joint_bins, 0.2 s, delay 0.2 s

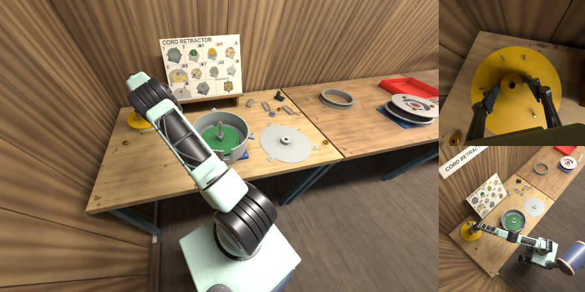R joints -13 62 -19 50 29 41 -21, 834 93 909, 49 10 -87, 21 -98 0, 74. Torso joints 330. Base. Camera -15 95 1461, 54 -34 -77, -52 -85 0

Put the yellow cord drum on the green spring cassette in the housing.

128 128 128 128 128 128 128 75 128 128 128 128
